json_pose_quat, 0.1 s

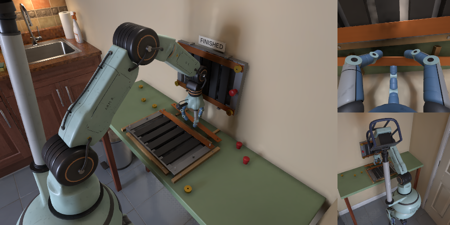R 530 56 34, 2 0 -100, 57 82 1, 45, tips 0 -36 146, 31 17 146, -18 10 147. Base. Camera -67 -503 677, 50 63 -59, 78 -63 -2
{"arm": {"position": [0.530, 0.056, 0.034], "rotation": [0.010, 0.300, 0.954, 0.004], "gripper": 0.045, "thumb": [0.000, -0.036, 0.146], "index": [0.031, 0.017, 0.146], "middle": [-0.018, 0.010, 0.147]}, "base": [0.000, 0.000, 0.000]}

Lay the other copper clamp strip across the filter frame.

{"arm": {"position": [0.502, 0.056, 0.057], "rotation": [0.010, 0.296, 0.955, 0.004], "gripper": 0.030, "thumb": [0.000, -0.034, 0.146], "index": [0.026, 0.015, 0.145], "middle": [-0.010, 0.005, 0.144]}}
